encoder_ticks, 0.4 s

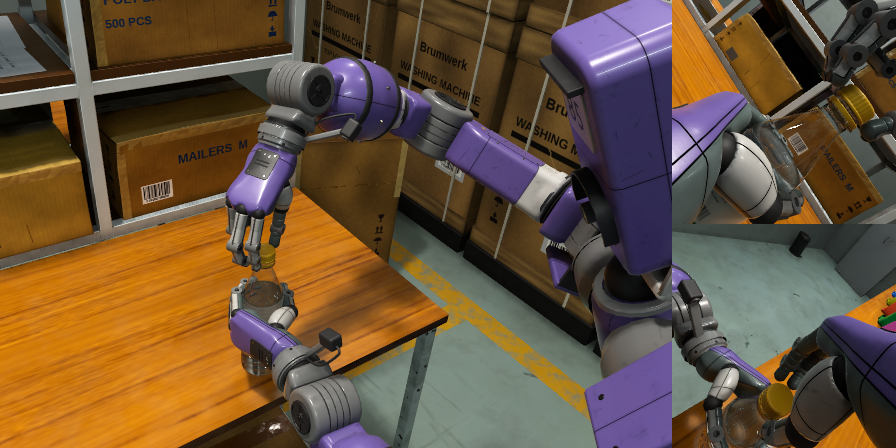R joints 135 32 -79 79 112 -75 -20, 561 -41 217, 0 1 -100, 32 95 1, 41, tips 15 19 125, 23 75 126, 6 75 125, -10 40 66. L joints 64 26 -40 110 -142 26 -84, 561 -70 125, 9 -100 0, -100 -9 0, 23, tips 15 -25 122, 21 -68 123, 5 -59 124, -13 -66 120. Torso joints 369. Camera 400 607 708, 8 -83 -55, -98 -16 9
3584,2411,1151,2949,3323,1192,1817,41,15,19,125,23,75,126,6,75,125,-10,40,66,2780,2338,1588,3305,430,2343,1095,23,15,-25,122,21,-68,123,5,-59,124,-13,-66,120,369

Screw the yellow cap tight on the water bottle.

3585,2412,1150,2950,3322,1191,1820,39,15,22,125,23,72,126,6,72,125,-10,40,66,2780,2338,1588,3305,429,2345,1096,8,17,-53,115,20,-52,120,5,-50,120,-12,-60,118,369
